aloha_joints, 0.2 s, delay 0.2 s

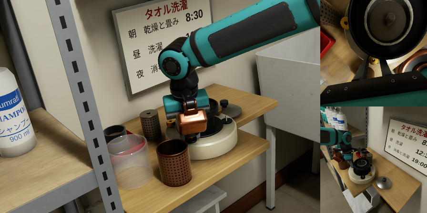R joints -15 2 109 -7 64 -127, 666 141 74, 11 -8 -99, -58 -82 0, 31. Camera 59 667 518, 74 -54 -40, -64 -75 -16
[-0.268, 0.043, 1.894, -0.121, 1.118, -2.210, 0.28]

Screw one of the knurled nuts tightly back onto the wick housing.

[-0.265, 0.040, 1.898, -0.114, 1.110, -2.292, 0.14]
